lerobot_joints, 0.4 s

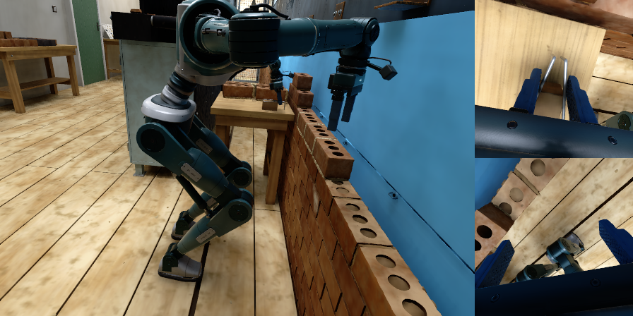R joints 86 73 -79 113 -89 97 -107, 402 -343 806, 0 0 -100, -54 -84 0, 110. L joints 86 99 -108 105 82 -54 8, 355 525 670, 26 0 -97, -1 -100 -1, 33. Torso joints 210. Base. Camera 154 -1032 979, -1 92 -40, 100 4 7
{"right_j1.pos": 85.6, "right_j2.pos": 72.5, "right_j3.pos": -79.5, "right_j4.pos": 112.7, "right_j5.pos": -88.7, "right_j6.pos": 96.6, "right_j7.pos": -107.2, "right_grip.pos": 100, "left_j1.pos": 86.5, "left_j2.pos": 98.6, "left_j3.pos": -108.3, "left_j4.pos": 104.6, "left_j5.pos": 82.4, "left_j6.pos": -54.1, "left_j7.pos": 7.5, "left_grip.pos": 30, "t1.pos": 210.1, "forward.pos": 0.0, "left.pos": 0.0, "turn_left.pos": 0.0}

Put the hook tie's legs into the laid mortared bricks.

{"right_j1.pos": 85.6, "right_j2.pos": 72.5, "right_j3.pos": -79.5, "right_j4.pos": 112.6, "right_j5.pos": -88.7, "right_j6.pos": 96.6, "right_j7.pos": -107.2, "right_grip.pos": 100, "left_j1.pos": 87.7, "left_j2.pos": 99.3, "left_j3.pos": -104.3, "left_j4.pos": 108.2, "left_j5.pos": 82.0, "left_j6.pos": -59.6, "left_j7.pos": 10.1, "left_grip.pos": 19, "t1.pos": 210.1, "forward.pos": -0.1, "left.pos": 0.1, "turn_left.pos": 0.0}
